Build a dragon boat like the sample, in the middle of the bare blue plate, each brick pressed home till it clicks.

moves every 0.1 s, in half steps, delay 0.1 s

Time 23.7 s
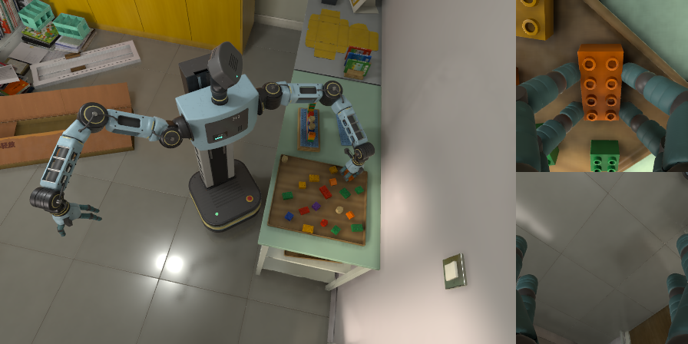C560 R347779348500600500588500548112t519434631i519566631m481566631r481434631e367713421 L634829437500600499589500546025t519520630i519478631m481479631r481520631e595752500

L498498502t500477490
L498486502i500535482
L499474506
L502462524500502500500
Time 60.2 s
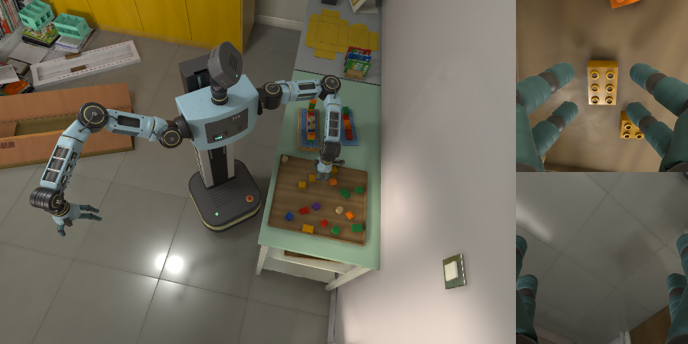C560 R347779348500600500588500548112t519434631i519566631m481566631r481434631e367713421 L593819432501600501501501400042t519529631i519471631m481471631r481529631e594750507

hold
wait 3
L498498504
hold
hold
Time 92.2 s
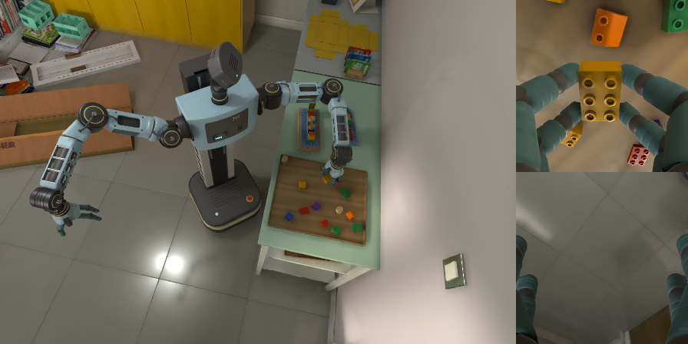C560 R347779348500600500588500548112t519434631i519566631m481566631r481434631e366713421 L606816430500600499555499417025t518519630i519478631m481478631r481519630e594749507

L563498637502450500500
L563498637502450500500
L562496635500448500500e452510589
L562496635500448500500e451514577
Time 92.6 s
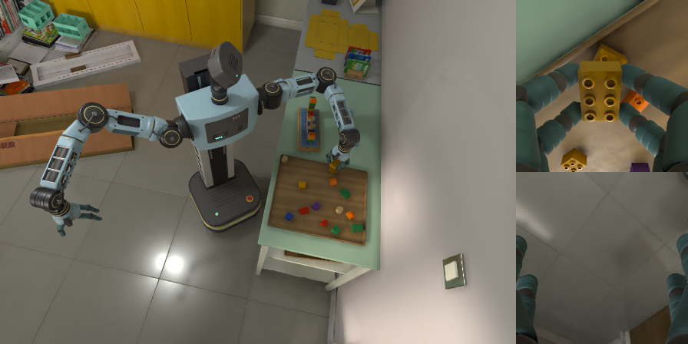C560 R347779348500600500588500548112t519434631i519566631m481566631r481434631e366713421 L617816451500600500576500436025t518519630i519478631m481478631r481519630e587750523

L562496633500448500500
L562498633502450500500
L562498633502450500500t500478490m500536480r500466481
L562498635502450500500
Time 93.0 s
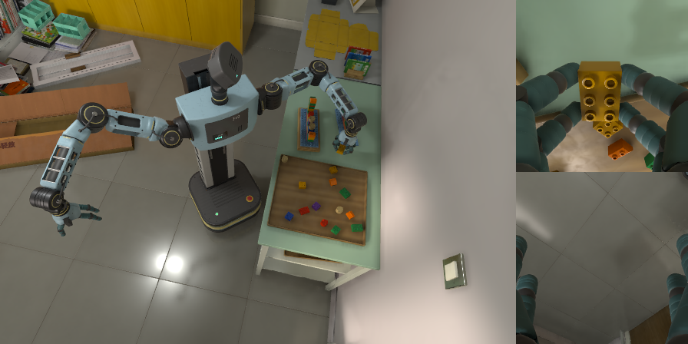C560 R347779348500600500588500548112t519434631i519566631m481566631r481434631e366713421 L627815473500600499592500460025t518519630i519478631m481478631r481519630e580751534

L562498633502450498500e469506533
L560500629502450498500e476508524
L555502620502454500500e482506518
L548506604502462500500e491504509
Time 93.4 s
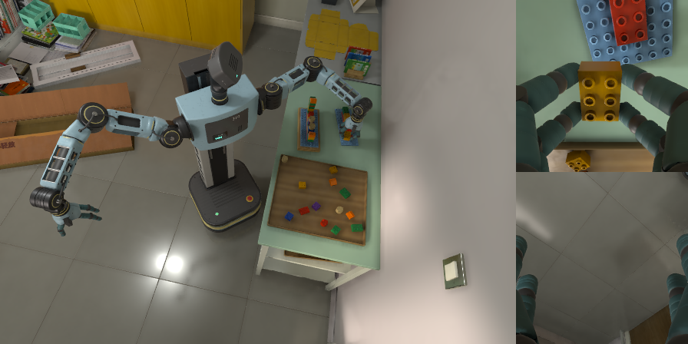C560 R347779348500600500588500548112t519434631i519566631m481566631r481434631e366713421 L637815494500600499599500487025t518519630i519478631m481478631r481519630e575752539

L538510583502472500500
L525514554
L515518531
L507518513
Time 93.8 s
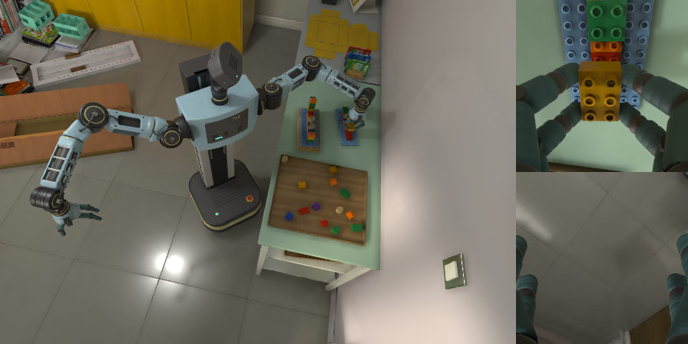C560 R347779348500600500588500548112t519434631i519566631m481566631r481434631e367713421 L643817507499600500600501503025t518519630i519478631m481478631r481519630e575753539

L502514504
hold
hold
hold
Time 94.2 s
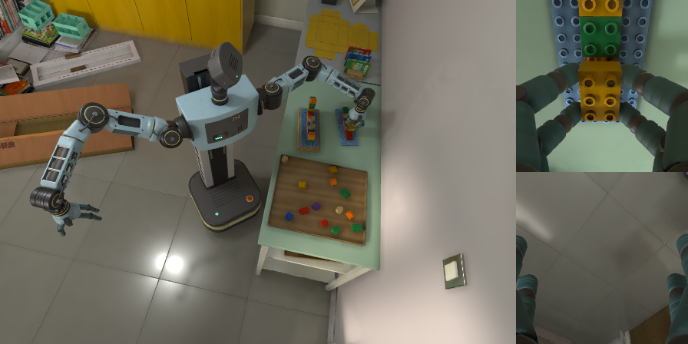C560 R347779348500600500588500548112t519434631i519566631m481566631r481434631e367713421 L644819508500600500600500503025t518519630i519478631m481478631r481519630e575753539

hold
hold
hold
L498500498
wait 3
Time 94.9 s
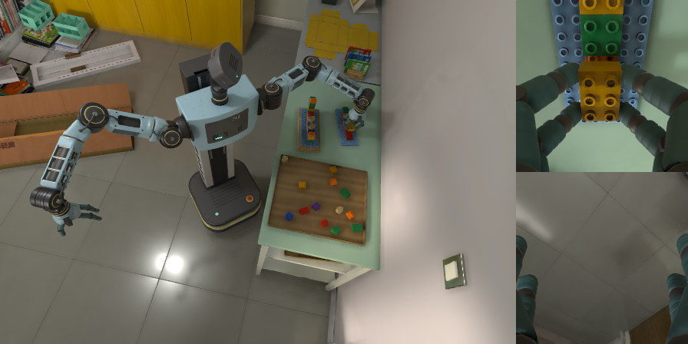C560 R347779348500600500588500548112t519434631i519566631m481566631r481434631e367713421 L643819508500600500600500503025t518519630i519478631m481478631r481519630e575752539

L500508500
L502516502498500502500
L502520502
L500520504
L498516502
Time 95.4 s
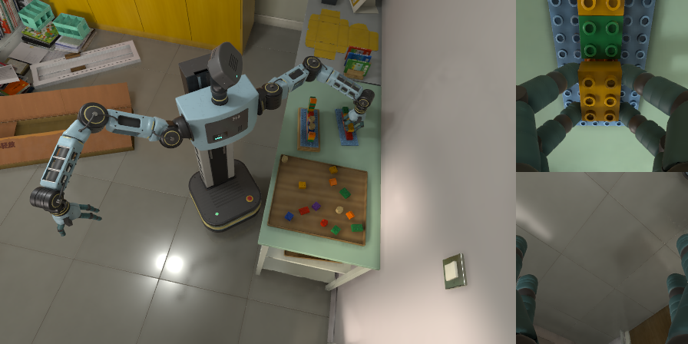C560 R347779348500600500588500548112t519434631i519566631m481566631r481434631e367713421 L644822508499600500600501503025t518519630i519478631m481478631r481519630e576753538

L498512502
L500510502
L500510502
L500510502
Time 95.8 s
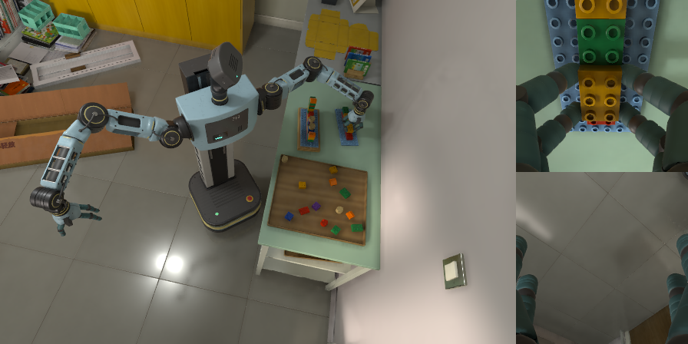C560 R347779348500600500588500548112t519434631i519566631m481566631r481434631e367713421 L644824508499600499600501503025t518519630i519478631m481478631r481519630e576753538

L500510500
hold
Lt500478491i500537479m500537479r500465480
hold
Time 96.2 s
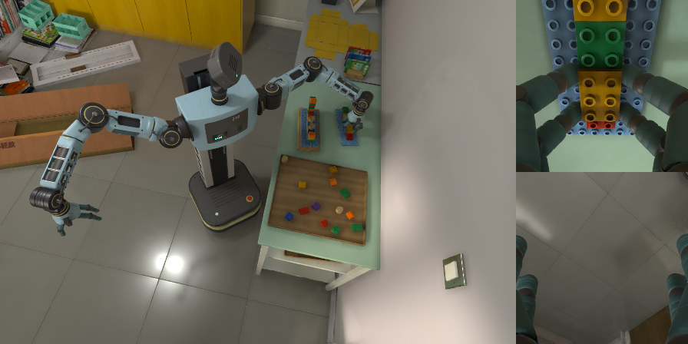C560 R346779348500600500588500548112t519434631i519566631m481566631r481434631e367713421 L644825508499600499600501503024t518519630i519478630m481478630r481519630e576753538

hold
L500512500
L500520500
L500526500
L500530500
Lt500476489i500536481m500536481r500464480
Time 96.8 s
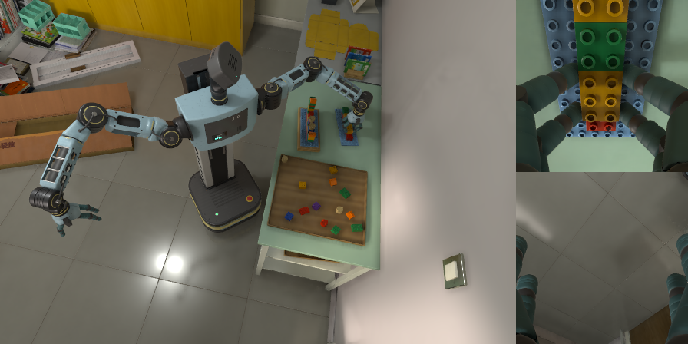C560 R346779348500600500588500548112t519434631i519566631m481566631r481434631e367713421 L644826508500600499600500503024t518519630i519479630m481479630r481520630e576753538

hold
Lt500475488i500537480m500537480r500463478
hold
hold
L500514500
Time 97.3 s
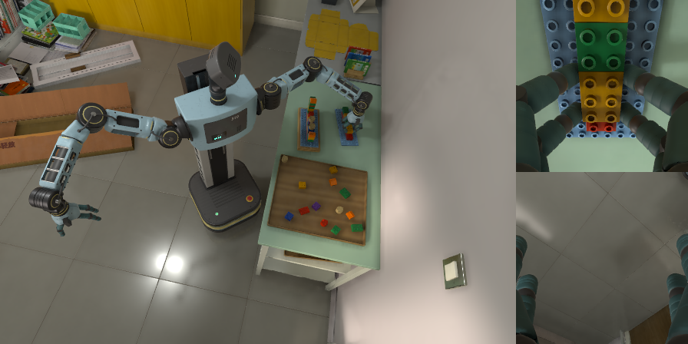C560 R346779348500600500588500548112t519434631i519566631m481566631r481434631e367713421 L644826508500600499600500503024t518520630i519479630m481479630r481520630e577753537

L500504500t500481492i500529486m500529486r500470485
L500500500t500493498i500511497m500511497r500489497
L500498500t500501500i500499500m500499500r500501500
Lt500503500i500497500m500497500r500503500
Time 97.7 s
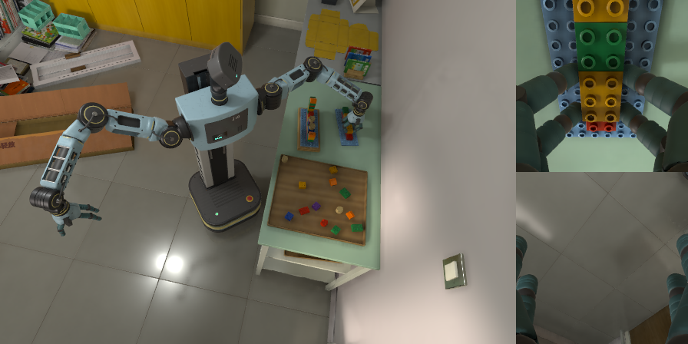C560 R347779348500600500588500548112t519434631i519566631m481566631r481434631e367713421 L644825508499600500600501503027t518521630i519477630m481477630r481521630e576752538

L498496500t500505500i500496500m500496500r500505500
L498484500t500507500i500494500m500494500r500507500e498504502
L498470498t500506501r500507500e496502504
L497456488500498500500r500504500e494502505
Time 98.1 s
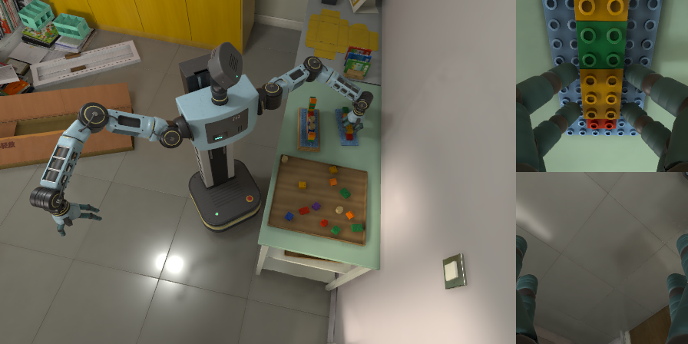C560 R347779348500600500588500548112t519434631i519566631m481566631r481434631e367713421 L643823508499600500600501503039t518528630i519472630m481472630r481527631e576753538

L493448470500496500500i500499501
L488452437500490500500
L481464405500482500500
L475482378500476500500
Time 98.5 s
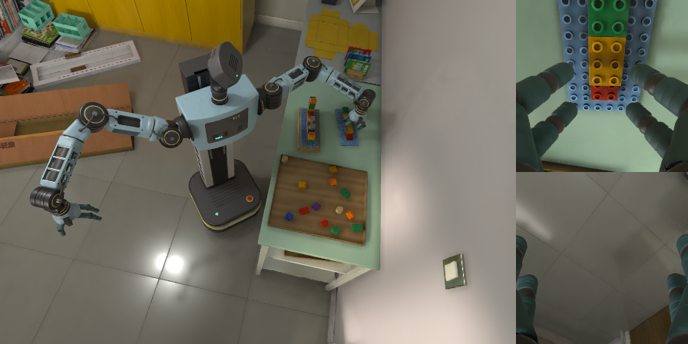C560 R347779348500600500588500548112t519434631i519566631m481566631r481434631e366713421 L642816500499600500600501507042t518529631i519471631m481471630r481529631e576752538

L472494364500472500500m500500501
L469502356500470500500
L469506356500470500500
L469508354498470500500
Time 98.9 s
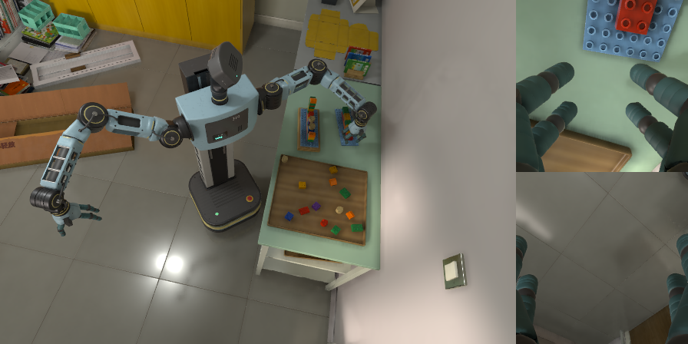C560 R347779348500600500588500548112t519434631i519566631m481566631r481434631e367713421 L637815477500600500597500524042t518529631i519471631m481471631r481529631e583751530

L469508356498470500500
L469508356498470500500
L471508356498470500500
L471508356498470500500
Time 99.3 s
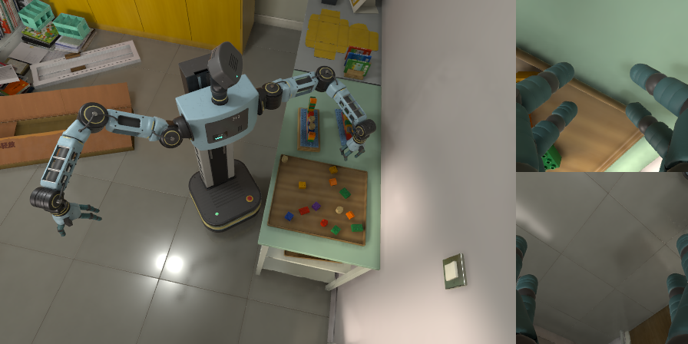C560 R347779348500600500588500548112t519434631i519566631m481566631r481434631e367713421 L633817454500600500592500540042t518529631i519471631m481471631r481529631e591750516

L471506356498470500500e534492392
L469506360500472500500e528492389
L470506368500474498500e520492390
L476506386500478498500e511498401
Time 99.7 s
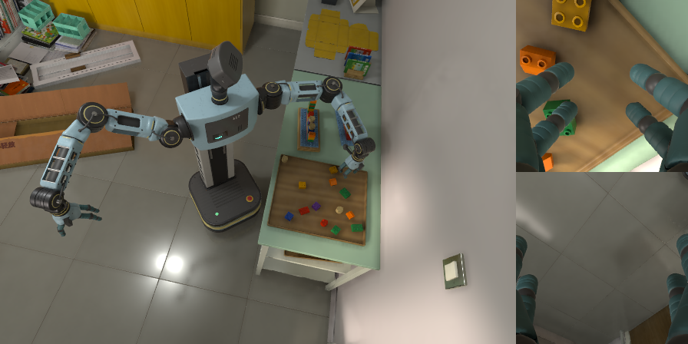C560 R347779348500600500588500548112t519434631i519566631m481566631r481434631e366713421 L627818428500600500583500555042t518529631i519471631m481471631r481529631e596749498

L479504403498482498500e505500417
L484502431e502500438
L490502453498494500500e500498456
L494500474
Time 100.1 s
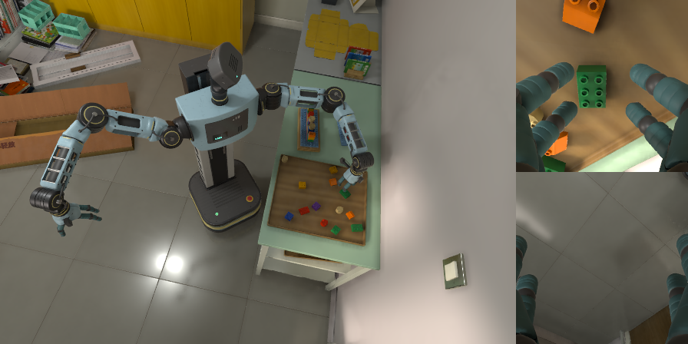C560 R347779348500600500588500548112t519434631i519566631m481566631r481434631e366713421 L625819416500600500579500561042t518529631i519471631m481471631r481529631e596749486

hold
hold
hold
hold
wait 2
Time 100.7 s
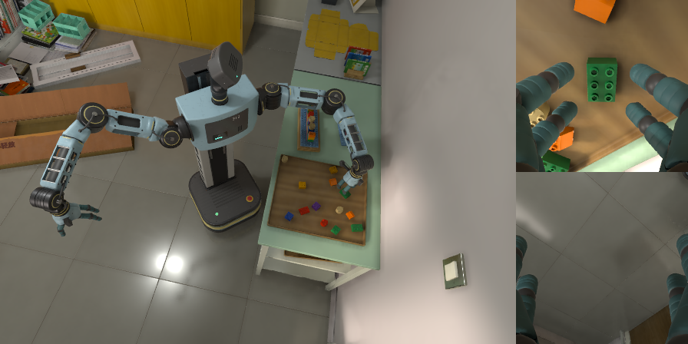C560 R347779348500600500588500548112t519434631i519566631m481566631r481434631e366713421 L625819415500600500579500561042t518529631i519471631m481471631r481529631e596749485

L500500504
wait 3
L504506498
L507514491
L509528487
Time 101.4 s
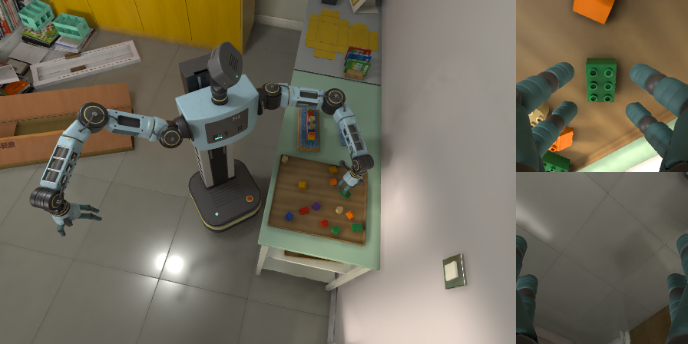C560 R347779348500600500588500548112t519434631i519566631m481566631r481434631e366713421 L625819415500600500579500561042t518529631i519471631m481471631r481529631e596749484

L511540485
L509546489500500498500
L505546493t500495501i500506500m500507500r500495501
L502538500t500497500i500504499m500505499r500497500
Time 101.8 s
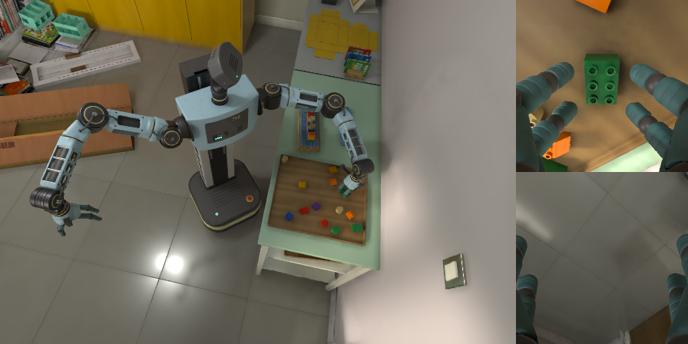C560 R347779348500600500588500548112t519434631i519566631m481566631r481434631e366713421 L627826413500600500579500561042t518529631i519471631m481471631r481529631e596751480

L500528502t500489497i500518495m500518495r500483496
L500516502t500494500i500505500m500506500r500495500
Li500500501m500500501r500500501
Lt500493498i500511497m500512497r500487497
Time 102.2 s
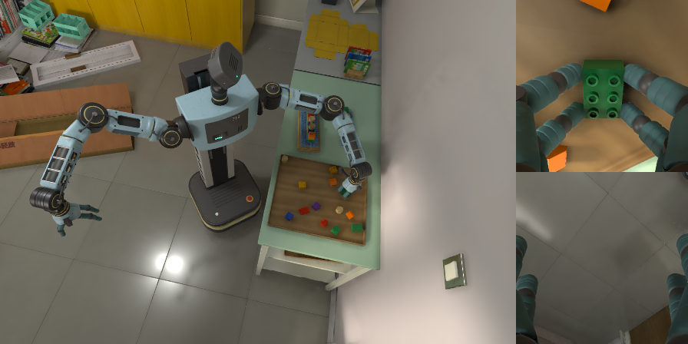C560 R346779348500600500588500548112t519434631i519566631m481566631r481434631e366713421 L627830413501600500579500561028t518523631i519478630m481478631r481523631e595753479

L500502502t500483493i500528488m500528487r500471488
L500490502t500475488i500539478m500539477r500461478
L501476506t500476489m500538478
L502464520500502500500r500463479
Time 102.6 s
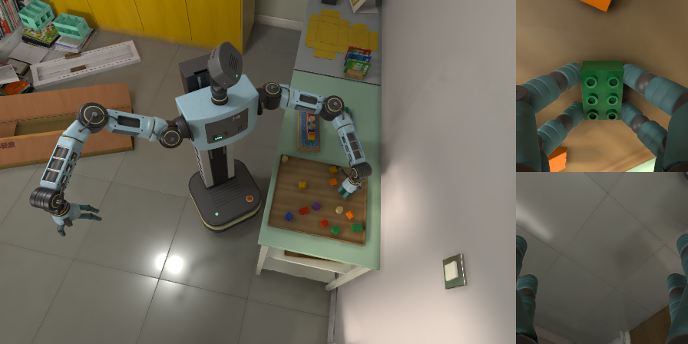C560 R347779348500600500588500548112t519434631i519566631m481566631r481434631e366713421 L627830413501600500580500561025t518520630i519479630m481480630r481521630e595752479

L506458540500506500500
L512460571500512500500
L519466599500520500500
L525474618500526502500
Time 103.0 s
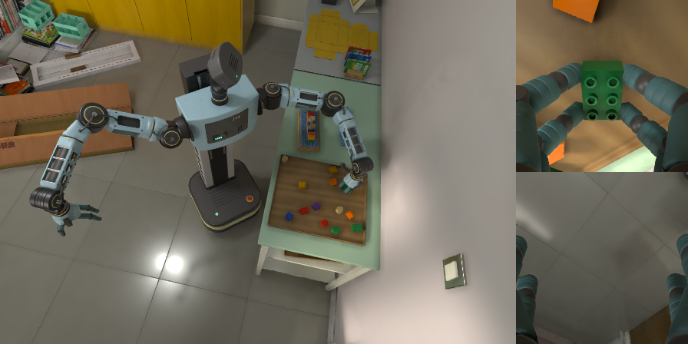C560 R347779348500600500588500548112t519434631i519566631m481566631r481434631e366713421 L628823419501600500582499557025t518520630i519479630m481480630r481521630e596750489

L526480630500528502500
L526484634502530502500
L526486636502530500500
L526486636502530500500
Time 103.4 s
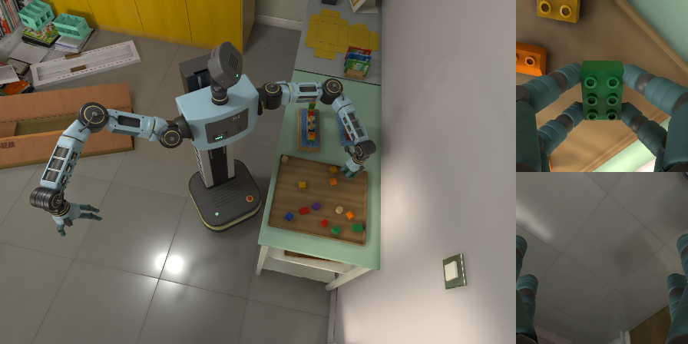C560 R347779348500600500588500548112t519434631i519566631m481566631r481434631e366713421 L632820440500600500590500544025t518520630i519479630m481480630r481521630e594750507

L526486636500530500500
L526486636500530500500
L526488636502530500500
L526488634502530500500e456510570
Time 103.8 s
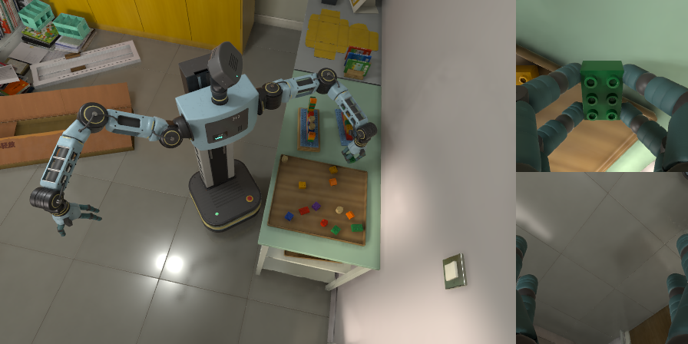C560 R347779348500600500588500548112t519434631i519566631m481566631r481434631e366713421 L637818462501600499596500528025t518520630i519479630m481480630r481521630e588750522

L524488634502530500500
L524490626500528500500
L521494617502526500500
L519498599502520500500
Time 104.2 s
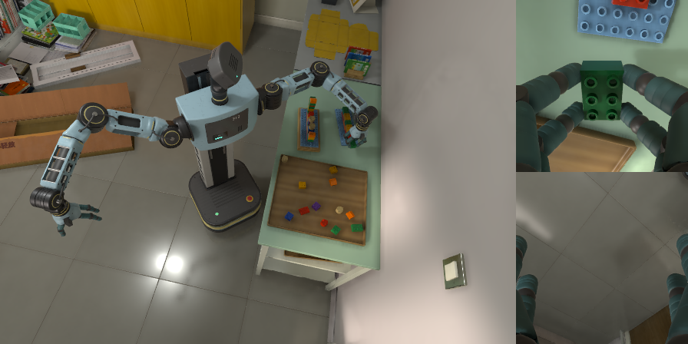C560 R347779348500600500588500548112t519434631i519566631m481566631r481434631e367713421 L641816483500600499599500512025t518520630i519479630m481480630r481521630e581751532

L515504579502514500500
L511512551
L505518528
L501518512
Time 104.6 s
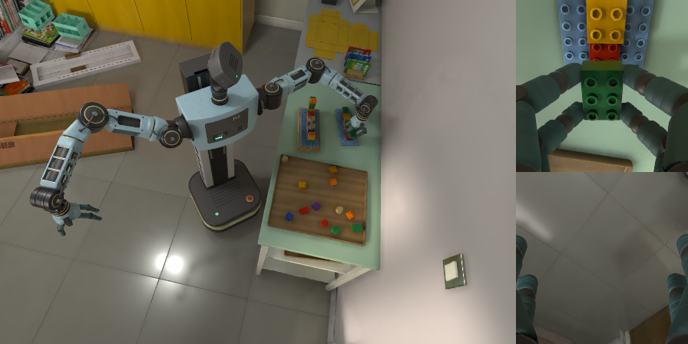C560 R347779348500600500588500548112t519434631i519566631m481566631r481434631e367713421 L644817496500600500600500504025t518520630i519479630m481480630r481521630e579751535

L500512504
hold
L500502500t500478490
hold
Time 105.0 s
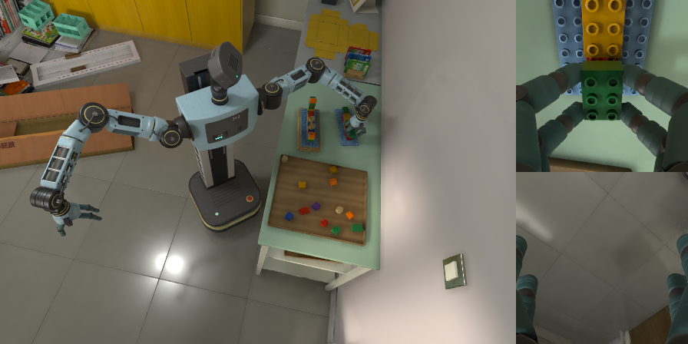C560 R347779348500600500588500548112t519434631i519566631m481566631r481434631e367713421 L644819496500600500600500504025t518520630i519479630m481480630r481521630e579751535

hold
hold
hold
L498500498
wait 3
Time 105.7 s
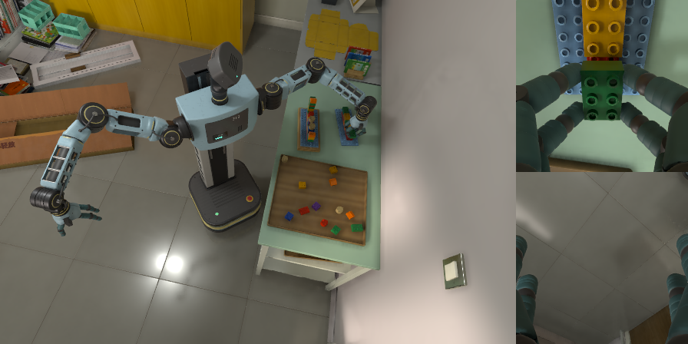C560 R347779348500600500588500548112t519434631i519566631m481566631r481434631e367713421 L644819496501600500600499504025t518520630i519479630m481480630r481521630e579751535

L500508500500502500500
L500514500
L500520502
L500518502498502502500
L500516502
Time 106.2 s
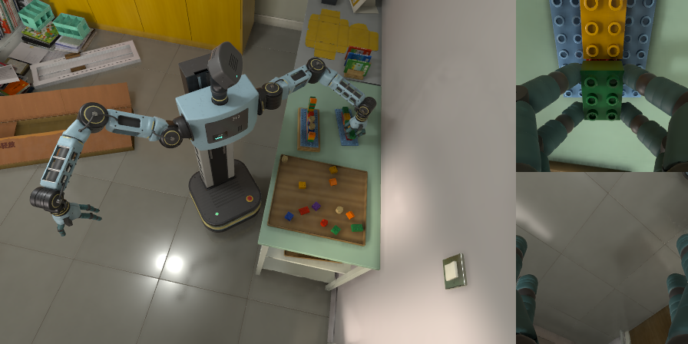C560 R347779348500600500588500548112t519434631i519566631m481566631r481434631e367713421 L644822496500600500600500503025t518520630i519479630m481480630r481521630e579751534

L500512502
L500510502
L498508502
L498510502
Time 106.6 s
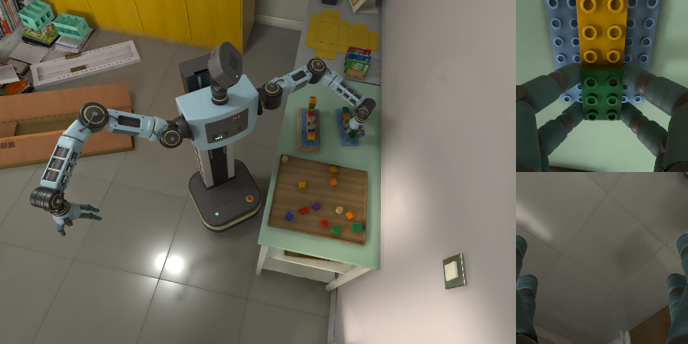C560 R347779348500600500588500548112t519434631i519566631m481566631r481434631e367713421 L644824496499600499600501502025t518520630i519479630m481480630r481521630e580751534

L498510500e498508500
hold
hold
hold
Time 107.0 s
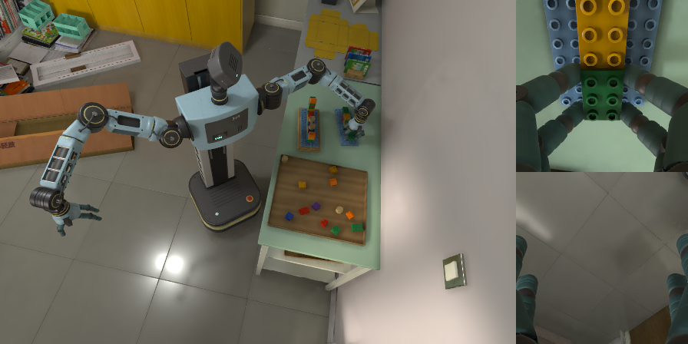C560 R347779348500600500588500548112t519434631i519566631m481566631r481434631e366713421 L644824496500600499600500502025t518521630i519480630m481480630r481521630e580752534

L500506502500500500500
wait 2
L500510502
L500516502
L500520502
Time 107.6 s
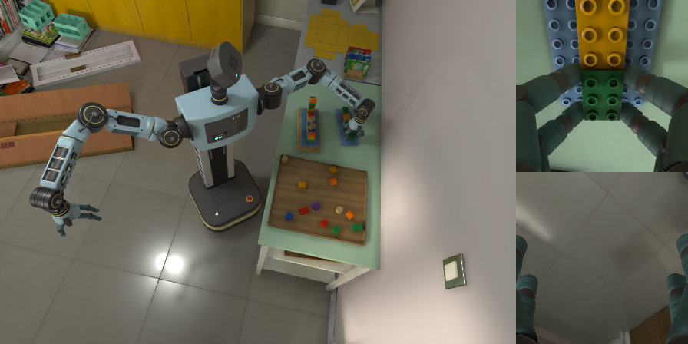C560 R346779348500600500588500548112t519434631i519566631m481566631r481434631e366713421 L644825496500600500600500502025t518521630i519480630m481480630r481521630e580752534

L500522500
hold
Lt501477489i500536480m500536479
hold
